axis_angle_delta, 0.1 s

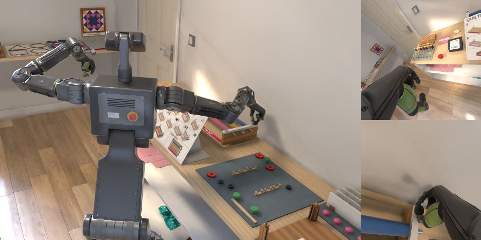R 474 -700 925, -1 0 -100, 28 -96 0, 9, tips 6 29 125, 23 61 125, 7 45 69, -10 42 62, -21 40 56. L 400 267 1168, 0 -1 -100, -96 27 0, 16, tips 17 -26 107, 17 -69 108, 6 -44 74, -10 -40 66, -22 -39 60. Base. Camera -1476 -281 1857, 90 1 -44, 4 -100 6

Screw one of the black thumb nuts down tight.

right position: 0.0 0.0 0.0; gripper: 0.0; thumb: 1.1 0.7 -0.1; index: -0.6 -0.5 -0.2; middle: 0.0 0.0 0.0; little: 0.0 0.0 0.0
left position: 0.0 0.0 0.0; gripper: 1.6; thumb: 0.0 0.0 0.0; index: 0.0 0.0 0.0; middle: 0.0 0.0 0.0; ring: 0.0 0.1 0.0; little: 0.1 0.0 0.0
base: 0.0 0.0 0.0
